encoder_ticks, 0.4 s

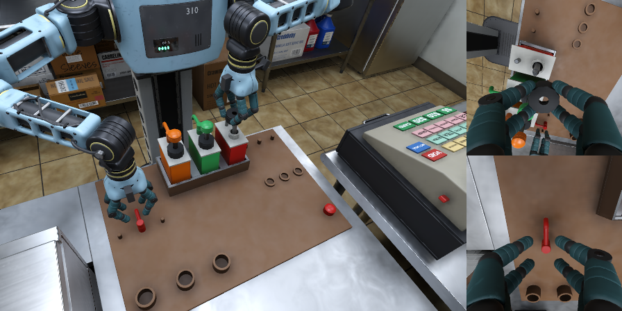R joints 83 61 -91 110 81 -82 -40, 462 -253 83, 7 0 -100, 0 100 0, 28, tips 18 -22 131, 19 22 131, -19 22 131, -19 -22 131. L joints 116 25 -99 105 -66 86 92, 401 33 238, 0 -1 -100, 97 25 -1, 21, tips 19 18 130, 19 -19 130, -19 -18 130, -19 17 130. Torso joints 687. Base. Camera 862 -257 703, -55 36 -75, 46 88 9
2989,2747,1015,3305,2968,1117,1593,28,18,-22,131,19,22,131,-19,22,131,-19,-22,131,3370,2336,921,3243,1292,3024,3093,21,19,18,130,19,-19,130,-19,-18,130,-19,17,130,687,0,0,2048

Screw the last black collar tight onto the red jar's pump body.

2989,2747,1016,3305,2968,1117,1593,29,18,-23,132,19,23,131,-19,22,131,-19,-23,131,3371,2362,918,3284,1288,3017,3106,5,18,5,126,21,0,123,-17,1,122,-17,-1,123,687,0,0,2048
